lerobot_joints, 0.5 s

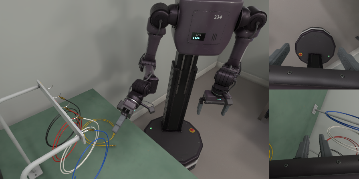R joints -9 8 2 114 33 -45 68, 542 -400 178, 75 -47 -47, 55 6 83, 22. L joints -3 2 -31 119 -1 -115 32, 356 47 120, 0 0 -100, 0 -100 0, 110. Torso joints 793. Camera 1001 -313 741, -79 -3 -61, -5 100 2
{"right_j1.pos": -8.8, "right_j2.pos": 7.8, "right_j3.pos": 2.1, "right_j4.pos": 114.3, "right_j5.pos": 33.2, "right_j6.pos": -45.3, "right_j7.pos": 67.9, "right_grip.pos": 20, "left_j1.pos": -3.5, "left_j2.pos": 1.6, "left_j3.pos": -31.4, "left_j4.pos": 119.1, "left_j5.pos": -0.9, "left_j6.pos": -115.0, "left_j7.pos": 32.1, "left_grip.pos": 100, "t1.pos": 793.0}

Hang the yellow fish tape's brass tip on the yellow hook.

{"right_j1.pos": 5.0, "right_j2.pos": 4.6, "right_j3.pos": 20.3, "right_j4.pos": 99.7, "right_j5.pos": 9.5, "right_j6.pos": -84.8, "right_j7.pos": 61.7, "right_grip.pos": 20, "left_j1.pos": -3.5, "left_j2.pos": 1.6, "left_j3.pos": -31.4, "left_j4.pos": 119.1, "left_j5.pos": -0.9, "left_j6.pos": -115.0, "left_j7.pos": 32.2, "left_grip.pos": 100, "t1.pos": 793.0}
